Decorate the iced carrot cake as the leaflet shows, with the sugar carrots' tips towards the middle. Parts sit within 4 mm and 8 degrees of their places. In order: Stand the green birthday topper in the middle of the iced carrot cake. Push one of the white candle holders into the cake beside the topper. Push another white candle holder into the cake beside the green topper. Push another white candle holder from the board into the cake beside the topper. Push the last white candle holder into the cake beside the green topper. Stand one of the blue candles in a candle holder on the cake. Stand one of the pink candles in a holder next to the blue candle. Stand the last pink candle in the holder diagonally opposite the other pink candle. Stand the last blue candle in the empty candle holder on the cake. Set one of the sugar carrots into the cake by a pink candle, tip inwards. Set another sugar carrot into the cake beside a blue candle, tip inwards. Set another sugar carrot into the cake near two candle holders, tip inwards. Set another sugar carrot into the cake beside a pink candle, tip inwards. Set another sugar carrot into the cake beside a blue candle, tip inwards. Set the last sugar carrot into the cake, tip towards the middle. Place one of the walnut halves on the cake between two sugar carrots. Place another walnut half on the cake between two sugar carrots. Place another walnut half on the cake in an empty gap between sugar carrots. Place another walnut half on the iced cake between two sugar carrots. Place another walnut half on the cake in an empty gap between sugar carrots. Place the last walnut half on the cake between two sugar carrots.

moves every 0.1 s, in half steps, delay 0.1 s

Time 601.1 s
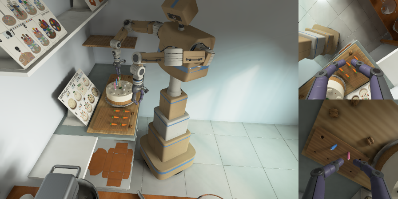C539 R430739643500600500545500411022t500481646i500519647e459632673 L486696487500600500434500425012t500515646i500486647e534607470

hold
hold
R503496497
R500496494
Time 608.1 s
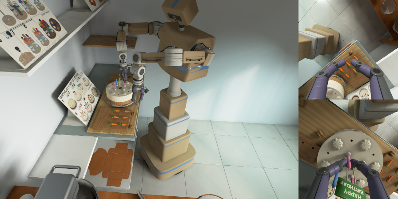C539 R452722590500600500545500411004t500491647i500511647e450627637 L486695487500600500434500425012t500515646i500486647e534607470

R503506500t500504498i500494498
Rt500501500i500499500
Rt500498500i500502500
Rt500496500i500504500
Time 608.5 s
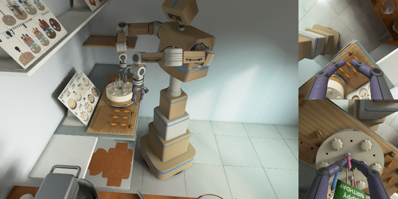C539 R452723589500600500545500411006t500490647i500512647e450628636 L486695487500600500434500425012t500515646i500486647e534607470

Rt500491499i500508499
Ri500506499
Rt500496500i500502500
R504498501
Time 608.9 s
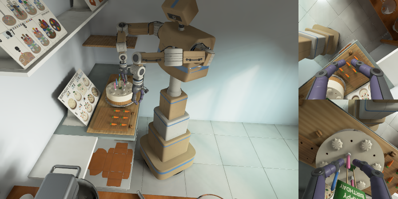C539 R452723589500600500545500411021t500481646i500519646e450628636 L486695487500600500434500425012t500515646i500486647e534607470

Ri500499500
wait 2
R503476500
R503452500
R503430500500502500500e503452500
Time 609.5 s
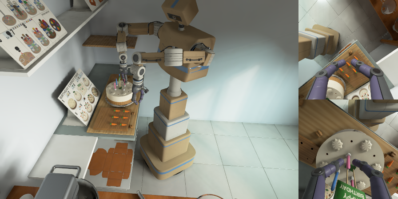C539 R452721590500600500545500411020t500482647i500517647e450627637 L486696487500600500434500425012t500515646i500486647e534607470

R502422507500506500500i500501500e506430503
R490426540500514500500e509424537
R476442577500522500500e513446570
R466470611501524499500e515480603
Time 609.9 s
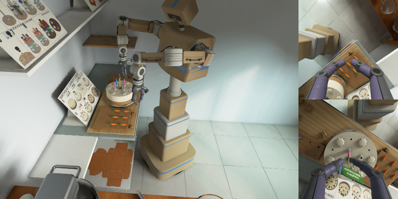C539 R451707592499600500541500409020t500482647i500518647e451614641 L486695487500600500434500425012t500515646i500486647e534607470

R462494624501524499500e521504608
R459518630501524499500e527520605
R463538623500522500500e529536591
R466558611501522501500e527546579
